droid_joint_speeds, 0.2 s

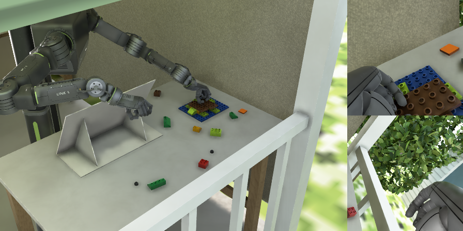R joints 104 114 -103 129 64 -39 25, 416 -442 274, 34 0 -94, 94 0 34, 15, tips 14 20 91, 14 59 91, 5 37 62, -8 34 55, -17 33 50. L joints 54 10 -69 58 12 -64 107, 670 64 32, 26 -28 -93, -73 -68 0, 7, tips 15 -24 88, 15 -51 89, 6 -37 59, -8 -34 53, -17 -33 48. Torso joints 764. Base. Camera 546 -1660 1077, -1 84 -55, 100 2 0

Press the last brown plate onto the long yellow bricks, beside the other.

[0.00, -0.02, -0.01, -0.01, -0.01, -0.01, 0.02, 0.81, 0.000, 0.000, 0.000, 0.000, 0.000, 0.000, 0.000, 0.000, 0.000, 0.000, 0.000, 0.000, 0.000, 0.000, 0.000, -0.02, -0.03, 0.00, -0.10, -0.01, 0.08, 0.00, 0.92, 0.004, 0.007, 0.008, 0.001, -0.016, 0.012, 0.000, 0.000, -0.008, 0.000, 0.000, 0.000, 0.003, 0.000, -0.008, -0.001, 0.000, 0.000, 0.00]
